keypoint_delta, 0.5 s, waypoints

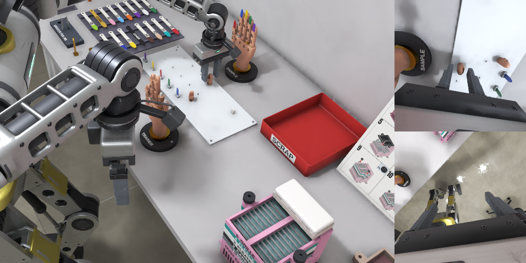R -89 601 487, 0 100 0, 10 0 -99, 110. L 94 915 1126, 0 100 0, -84 0 -54, 32. Base. Camera 1758, 4 72 69, 100 -6 0

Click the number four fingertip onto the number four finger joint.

R500500500 L500516500500500500500500500 B500500500
